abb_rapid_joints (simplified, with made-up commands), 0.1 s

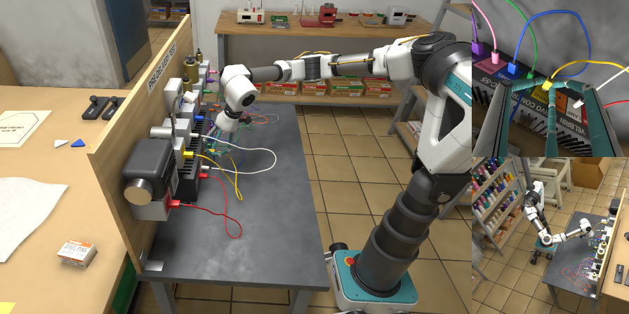R joints 64 40 -60 86 -132 86 131, 683 -212 56, 37 -12 -92, 7 99 -10, 10, tips 0 -17 199, 3 7 196, -5 8 198. Torso joints 352. Base. Camera 561 629 740, 3 -77 -64, -100 -4 1
MoveAbsJ [63.6,39.5,-59.8,86.3,-132.0,85.8,131.3], v10, fine, tool0;
g_MoveTo 10.0;
Set_thumb [0.0,-16.9,198.9];
Set_index [2.8,7.5,196.3];
Set_middle [-5.1,7.9,197.5];
Set_torso [352.3];
Set_base [0.0,0.0,0.0];

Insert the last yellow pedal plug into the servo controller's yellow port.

MoveAbsJ [63.8,39.2,-59.8,85.6,-132.1,85.6,130.9], v30, fine, tool0;
g_MoveTo 30.9;
Set_thumb [0.0,15.2,185.9];
Set_index [-24.2,-13.5,180.3];
Set_middle [24.9,-14.2,179.6];
Set_base [-0.1,0.0,0.0];
